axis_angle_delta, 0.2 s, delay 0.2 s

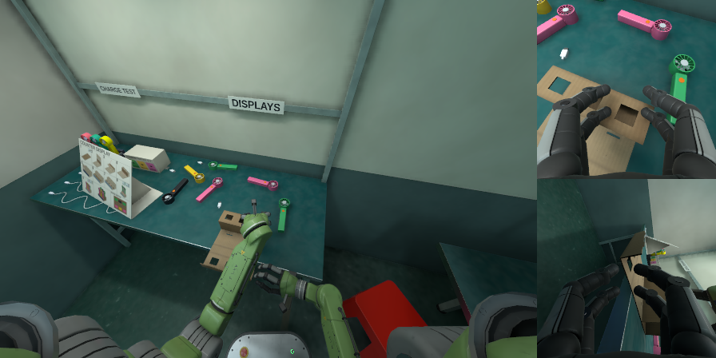R 344 28 8, 36 90 -22, 27 13 95, 20, tips 19 -18 147, 18 18 146, -18 18 147, -18 -18 147. L 546 46 99, 67 6 -74, 9 -100 0, 45, tips 18 30 147, 18 -31 147, -18 -30 146, -18 31 146. Base. Camera 108 -1 767, 71 -1 -70, -2 -100 0

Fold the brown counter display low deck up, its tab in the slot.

right position: 0.7 0.4 -0.6; rotation: -0.31 -0.94 0.16 14.1; gripper: 2.0; thumb: 0.0 0.0 0.0; index: 0.0 0.0 0.0; middle: 0.0 0.0 0.0; ring: 0.0 0.0 0.0
left position: -0.1 0.1 -1.9; rotation: 0.15 0.99 0.07 1.1; gripper: 4.5; thumb: 0.0 0.0 0.0; index: 0.0 0.0 0.0; middle: 0.0 -0.4 0.2; ring: 0.0 1.5 0.3
base: 0.0 0.0 0.0
